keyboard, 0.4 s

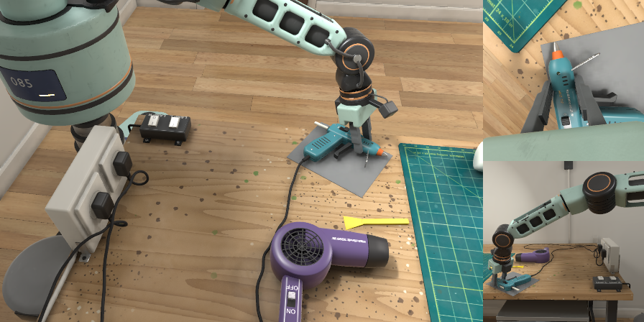R 263 620 604, 26 94 -22, -63 0 -78, 33. Camera 629, -2 74 68, 100 2 0

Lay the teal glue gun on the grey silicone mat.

> d1 z21
